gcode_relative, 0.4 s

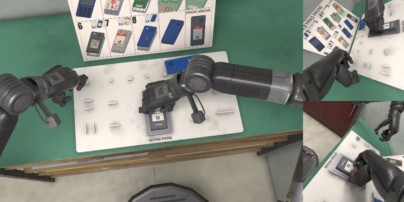R 447 2 26, -7 2 -100, 1 100 2, 6, tips 17 31 106, 18 60 107, 6 44 75, -10 40 66, -22 39 59. L 512 230 85, -1 0 -100, -64 76 1, 13, tips 18 -27 107, 17 -67 108, 7 -43 74, -10 -40 66, -21 -39 59. Base. Camera 211 44 892, 30 -3 -95, -13 -99 -1

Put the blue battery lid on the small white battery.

T1 G91 G1 X0.2 Y1.1 Z14.3 A0.0 B0.0 C0.0 S54.9
T1 M100 (thumb) -1.3 -14.9 13.3
T1 M100 (index) 1.1 15.5 15.9
T2 G91 G1 X0.0 Y0.6 Z-0.2 A0.0 B0.0 C0.0 S13.4
